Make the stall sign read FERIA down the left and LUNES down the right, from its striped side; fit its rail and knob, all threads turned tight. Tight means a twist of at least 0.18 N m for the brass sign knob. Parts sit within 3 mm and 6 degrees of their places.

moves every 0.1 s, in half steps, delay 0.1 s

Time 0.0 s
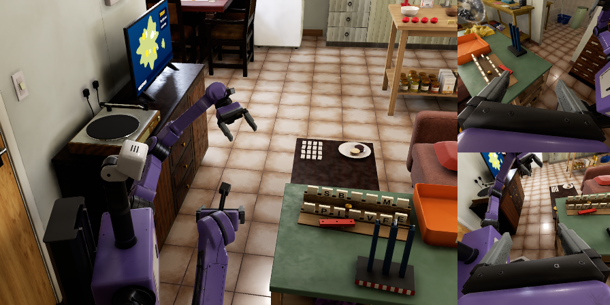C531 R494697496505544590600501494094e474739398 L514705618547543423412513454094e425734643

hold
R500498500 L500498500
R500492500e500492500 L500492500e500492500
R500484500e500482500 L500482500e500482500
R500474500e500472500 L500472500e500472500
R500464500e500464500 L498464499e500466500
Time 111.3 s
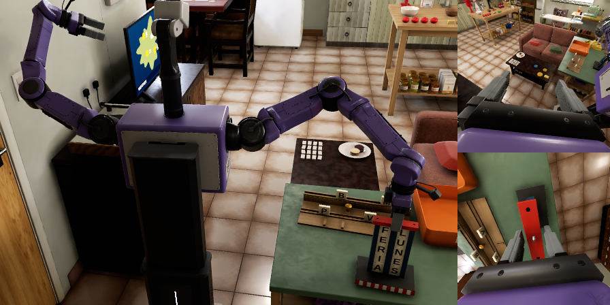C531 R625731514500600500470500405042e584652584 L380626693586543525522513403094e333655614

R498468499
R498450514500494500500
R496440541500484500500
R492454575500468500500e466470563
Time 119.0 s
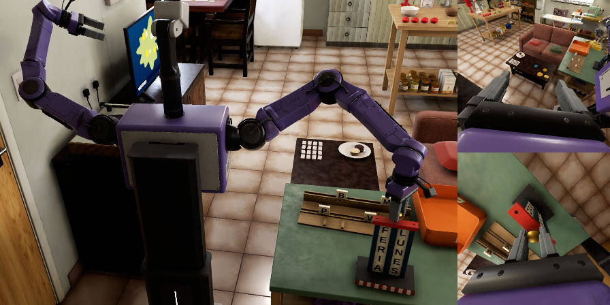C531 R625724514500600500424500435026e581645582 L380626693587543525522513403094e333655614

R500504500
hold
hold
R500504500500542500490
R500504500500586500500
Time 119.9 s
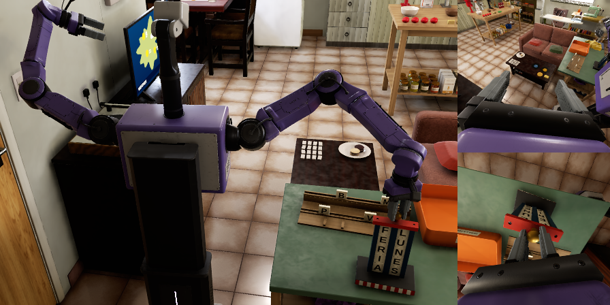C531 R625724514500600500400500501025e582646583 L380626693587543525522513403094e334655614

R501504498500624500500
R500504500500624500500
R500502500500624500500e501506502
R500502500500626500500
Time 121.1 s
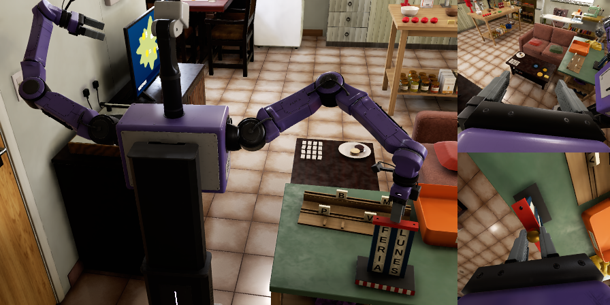C531 R625724514500600500572500570025e583648583 L380626693586543525522513403094e333655614

R500502500500622500500
R500502500500622500500
R500502500500624500500e501504502
R500502500500624500500
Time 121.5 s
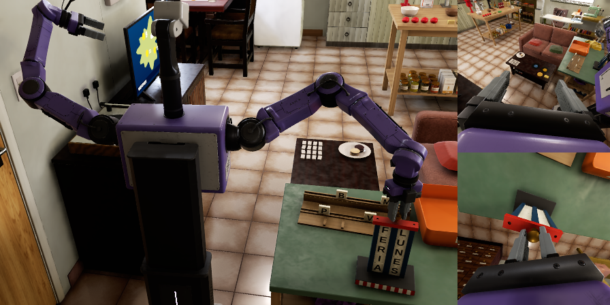C531 R625724514500600500600500499025e583648584 L380626693587543525522513403094e333655614

R500502500500624500500
R500502500500622500500e501504502
R500502500500622500500
R500502500500622500500
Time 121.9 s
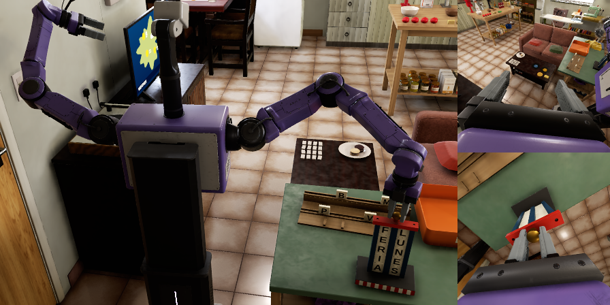C531 R625724514500600500577500436025e583648584 L380626693587543525522513403094e333655614

R500502500500624500500
R500502500500624500500e501504502
R500502500500624500500
R500502500500616500500
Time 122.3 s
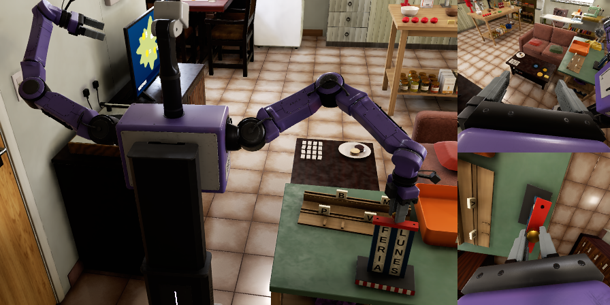C531 R624724514500600500499500400025e583649584 L380626693587543525522513403094e333655614

R500502500500580500500
hold
hold
hold
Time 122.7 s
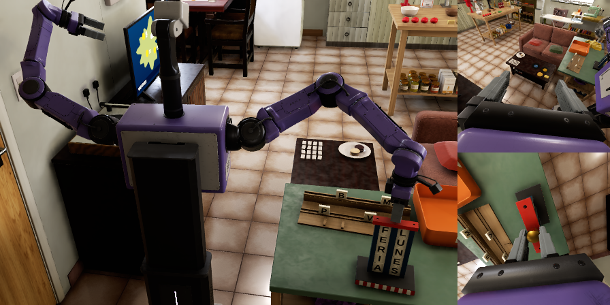C531 R624724514500600500456500410025e583649584 L380626693587543525522513403094e333655614

R500502500500500500511
hold
hold
hold
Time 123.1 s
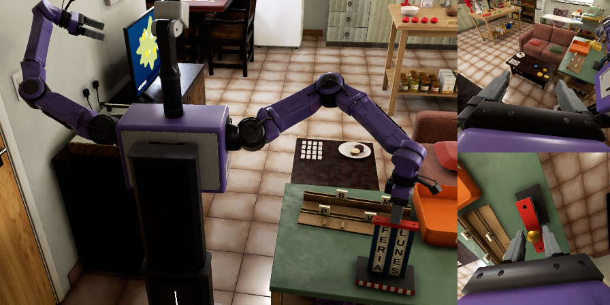C531 R624725514500600500455500411036e583649584 L380626693587543525522513403094e333655614

R500498500500492500500
R500498500500456500500e502504501
R500496500500414500500
R501498498500386500500
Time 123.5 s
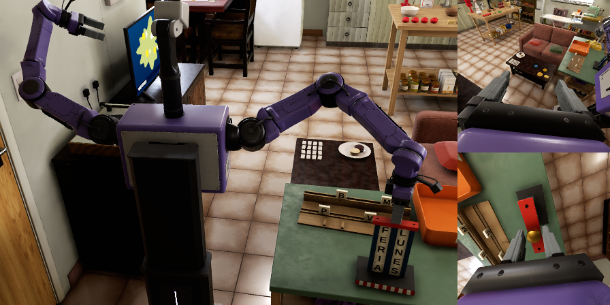C531 R624724514500600500478500402036e583649584 L380626693587543525522513403094e333655614

R501498498500378500500e500500500
R500500500500378500500
R500500500500378500500
R500500500500378500500e500500500
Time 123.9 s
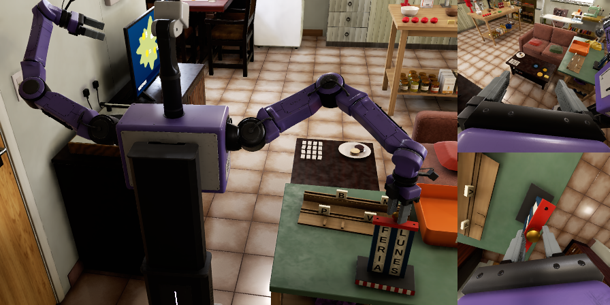C531 R625724514500600500553500415036e583649584 L380626693586543525522513403094e333655614

R500500500500376500500
R500500500500376500500
R500500500500378500500e501500498
R500500500500378500500
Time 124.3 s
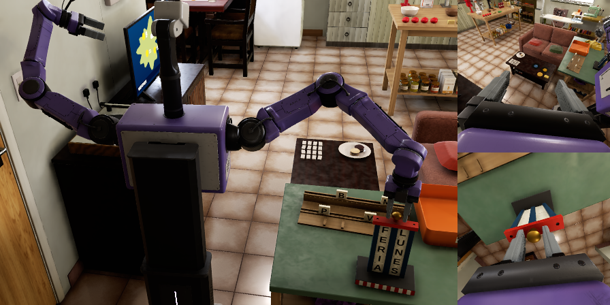C531 R625724514500600500597500477036e583648584 L380626693587543525522513403094e333655614

R500500500500378500500
R500500500500376500500e501498498
R500500500500378500500
R500500500500378500500
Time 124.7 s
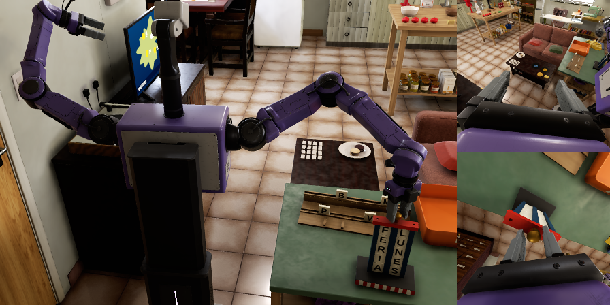C531 R625724514500600500590500544036e583648584 L380626693586543525522513403094e333655614

R500500500500378500500e499498498
R500498500500376500500
R500500500500376500500
R500500500500378500500e500500500
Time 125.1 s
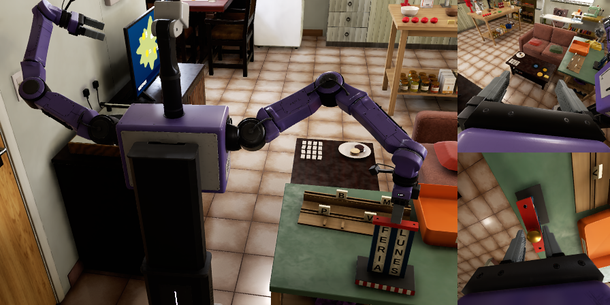C531 R625724514500600500533500594036e583648583 L380626693587543525522513403094e333655614

R500500500500378500500
R500500500500378500500
R500500500500376500500e498498499
R500500500500378500500
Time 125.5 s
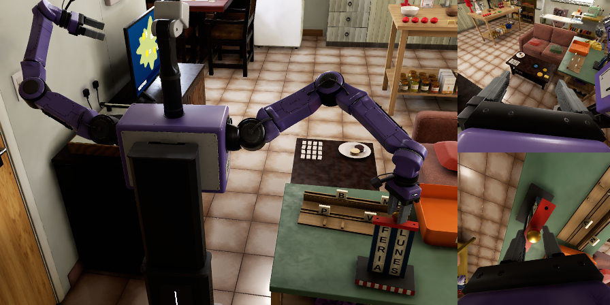C531 R625724514500600501448500586036e582647583 L380626693586543525522513403094e333655614

R500498500500378500500
R500498500500378500500e500498500
R500500500500376500500
R498500499500376500500
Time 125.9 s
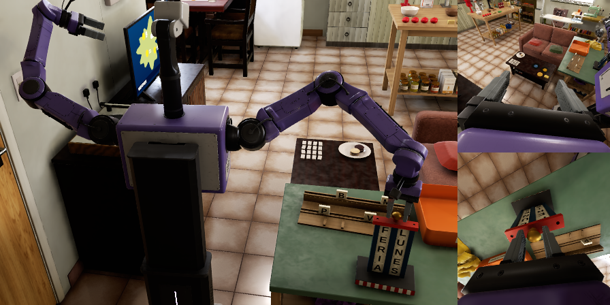C531 R625724514500600500403499524036e582647583 L380626693587543525522513403094e333655614

R500502500500378500500
R500500500501378498500e498496499
R500500500501384498500
R498498499500420500500
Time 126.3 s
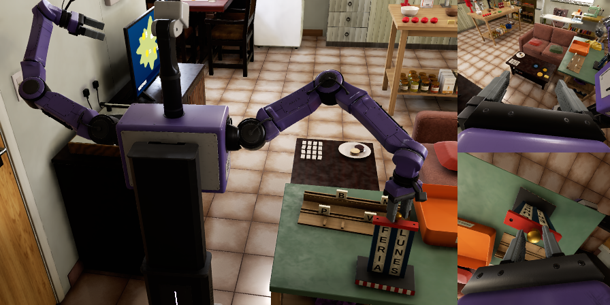C531 R625724514500600500414500449036e582646582 L380626693587543525522513403094e333655614

R500500500
hold
hold
R500500500500500500500
hold
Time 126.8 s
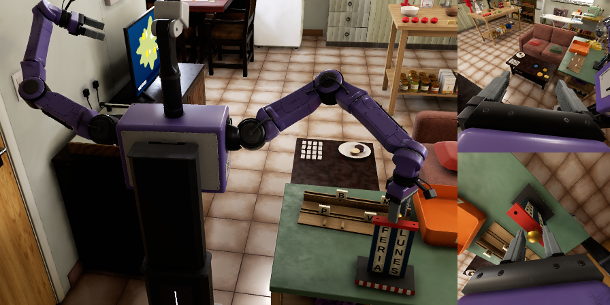C531 R625724514499600500423500436036e582645582 L380626693586543525522513403094e333655614

R500500500500500500489
hold
hold
hold
R500500500500508500500
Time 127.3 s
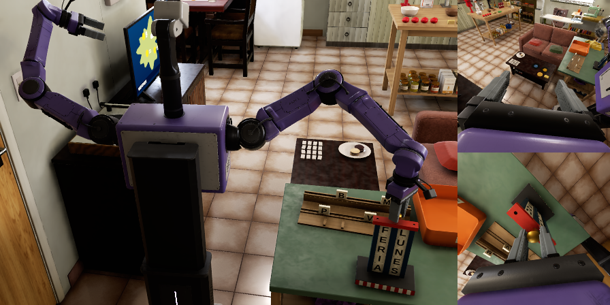C531 R625724514499600500423500436026e582645582 L380626693587543525522513403094e333655614

R500500500500544500500
R500500500500584500500e501506504
R500500500500612500500
R500500500500620500500
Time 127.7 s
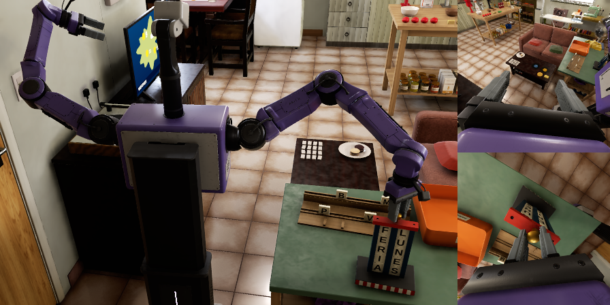C531 R625724514500600500404500474026e582646582 L380626693587543525522513403094e334655614

R500498500498622499500e503504505
R500498500498624499500
R500498500500624500500
R500498500500624500500e501506502
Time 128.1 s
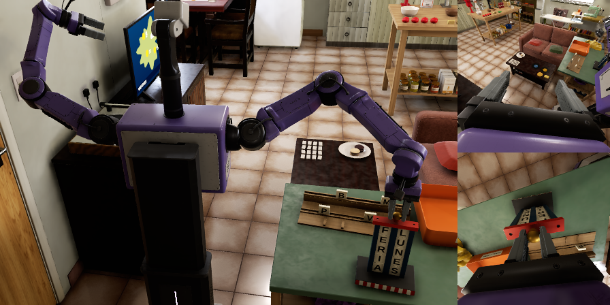C531 R625724514500600500413500550026e582646583 L380626693586543525522513403094e333655614

R500498500500622500500
R500498500500622500500
R500498500500622500500e502504501
R500498500500624500500
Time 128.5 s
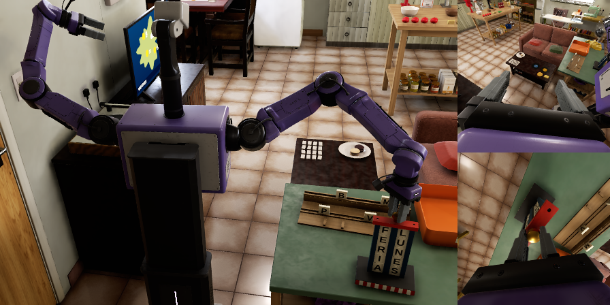C531 R625724514500600500473500596026e582647583 L380626693586543525522513403094e334655614

R500498500500624500500
R500498500500622500500e501502502
R500498500500622500500
R500498500500622500500
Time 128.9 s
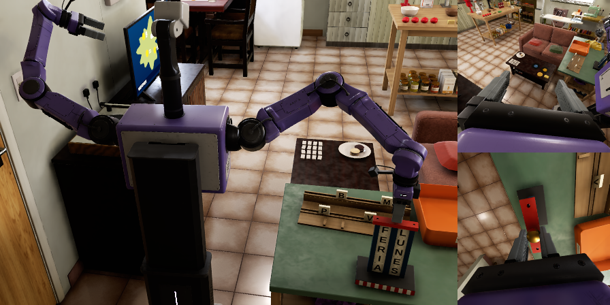C531 R625724514500600500549500587026e583648583 L380626693586543525522513403094e334655614

R500498500500624500500e501504502
R500498500500624500500
R500498500500622500500
R500498500500622500500
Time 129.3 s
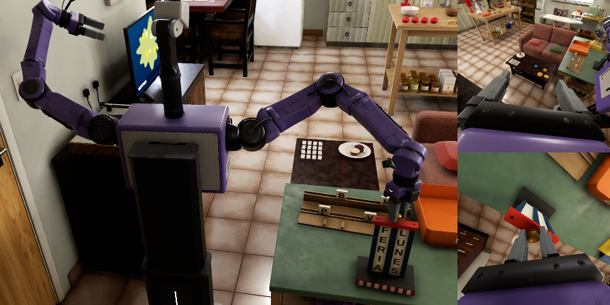C531 R625724514500600500596500527026e583648584 L380626693586543525522513403094e333655614

R500498500500622500500e501504502
R500498500500624500500
R500498500500624500500
R500498500500622500500e501504502
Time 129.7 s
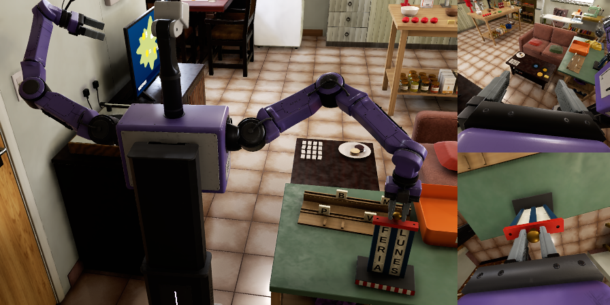C531 R625724514500600500587500451026e583648584 L380626693586543525522513403094e333655614

R500498500500622500500
R500498500499622502500
R500498500499624502500
R500498500500624500500e501502502
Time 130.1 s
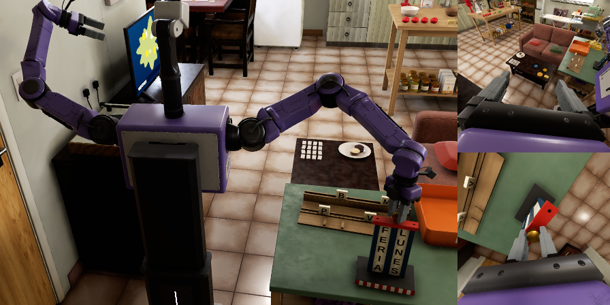C531 R625724514499600500528500404026e583649584 L380626693586543525522513403094e333655614

R500498500500622500500
R500498500500616500500
R500498500500580500500
hold
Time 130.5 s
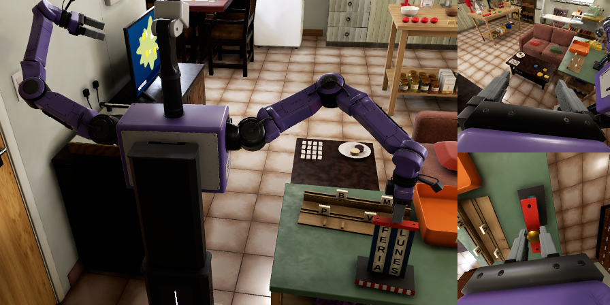C531 R625724514500600501463500407026e583649584 L380626693586543525522513403094e333655614

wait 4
R500496500
hold
hold
R500496500498500499510
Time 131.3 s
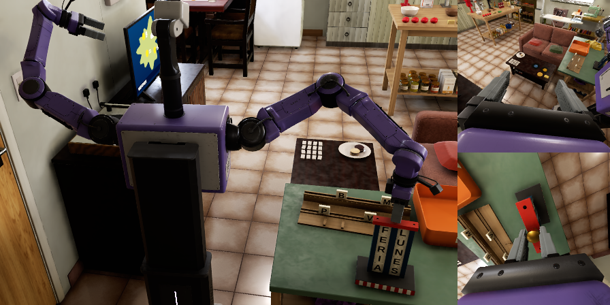C531 R625724514500600501455500410026e583649584 L380626693586543525522513403094e333655614

hold
hold
hold
R500500500502478501500
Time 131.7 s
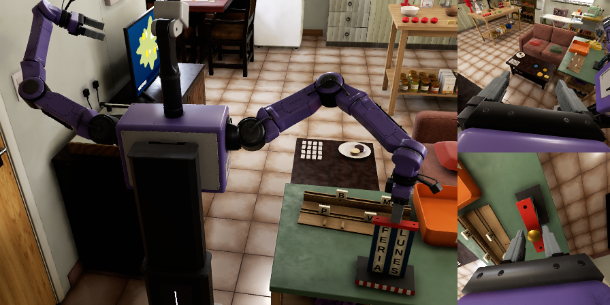C531 R625724514500600500455500410036e583648584 L380626693587543525522513403094e333655614

R500500500502436501500e502506501
R498500499500398500500
R498502499500380500500
R500500500500378500500
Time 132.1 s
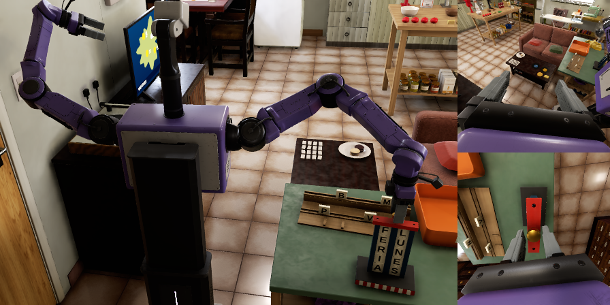C531 R625724514500600500507500400036e583649584 L380626693586543525522513403094e333655614

R500500500500378500500e501500498
R501500498500378500500
R500500500500378500500
R500500500500376500500e500500500
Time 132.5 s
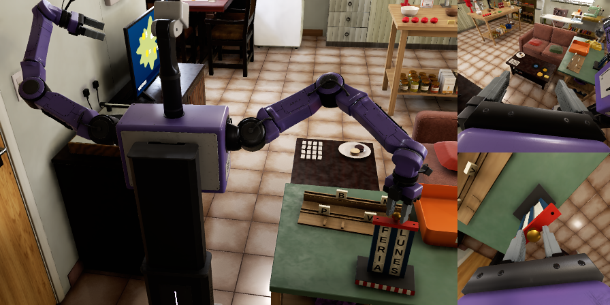C531 R625724514500600500575500434036e583648584 L380626693587543525522513403094e333655614

R500500500500376500500
R500500500500378500500
R500500500500378500500e501498498
R500500500500378500500
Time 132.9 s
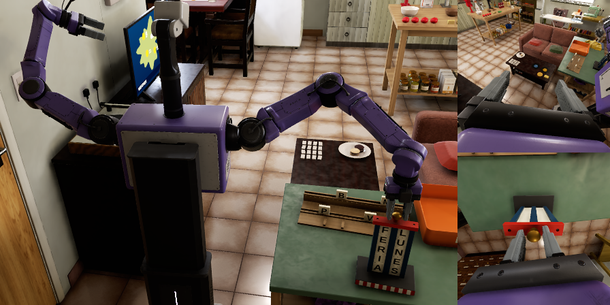C531 R625724514500600500600500506036e583648584 L380626693586543525522513403094e333655614

R500500500500378500500
R500500500500378500500e501500498
R500498500500376500500
R500500500500376500500
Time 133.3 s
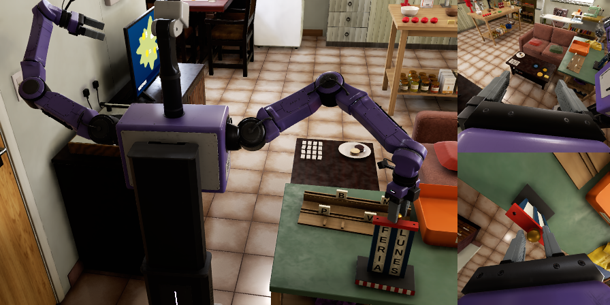C531 R625724514500600500567500574036e583648584 L380626693587543525522513403094e333655614

R500500500500378500500e499498498
R500500500500378500500
R500498500500378500500
R500500500500376500500e500500500
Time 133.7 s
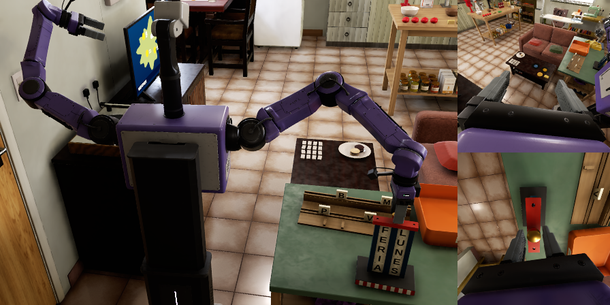C531 R625724514500600500495500600036e582647583 L380626693587543525522513403094e333655614

R500500500500376500500
R500500500500378500500
R500500500500378500500
R500500500500378500500e499500502
